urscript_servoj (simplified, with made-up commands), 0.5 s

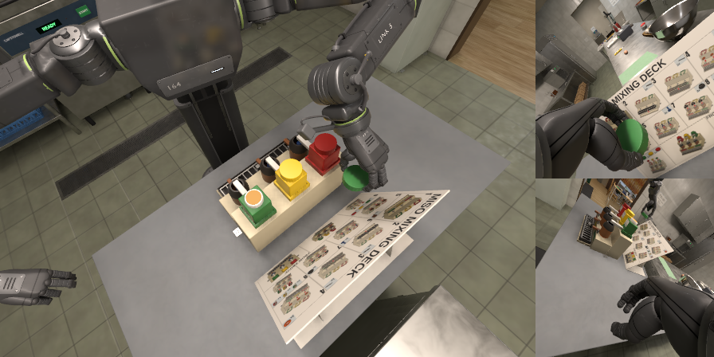R joints 81 83 -89 82 127 -72 -79, 448 -448 201, 0 0 -100, 34 94 0, 22, tips 13 22 104, 20 57 105, 6 56 105, -9 34 55, -18 33 50. L joints 111 52 -110 116 64 -79 89, 529 217 279, -2 -1 -100, -93 -36 2, 46, tips 13 -10 105, 21 -68 105, 6 -69 105, -8 -35 47, -18 -35 42. Torso joints 750. Base. Camera 705 -6 750, -47 10 -88, 39 91 -10
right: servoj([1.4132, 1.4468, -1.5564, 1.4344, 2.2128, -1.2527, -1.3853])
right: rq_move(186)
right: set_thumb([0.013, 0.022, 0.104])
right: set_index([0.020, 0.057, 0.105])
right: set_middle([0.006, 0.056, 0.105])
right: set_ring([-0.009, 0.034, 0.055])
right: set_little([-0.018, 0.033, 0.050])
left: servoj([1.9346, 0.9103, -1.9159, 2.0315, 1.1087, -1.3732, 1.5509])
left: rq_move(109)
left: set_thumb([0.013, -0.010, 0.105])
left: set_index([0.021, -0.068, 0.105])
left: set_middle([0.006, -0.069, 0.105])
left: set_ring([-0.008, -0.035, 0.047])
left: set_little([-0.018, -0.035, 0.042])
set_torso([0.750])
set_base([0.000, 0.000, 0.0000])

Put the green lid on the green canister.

right: servoj([1.4171, 1.4498, -1.5539, 1.4384, 2.2122, -1.2567, -1.3810])
right: set_little([-0.018, 0.033, 0.049])
left: servoj([2.1966, 0.1697, -2.1725, 1.8170, 1.6096, -1.4356, 2.3091])
left: rq_move(156)
left: set_thumb([0.015, -0.036, 0.099])
left: set_index([0.019, -0.056, 0.104])
left: set_middle([0.005, -0.056, 0.102])
set_torso([0.749])
set_base([0.000, 0.000, -0.0002])
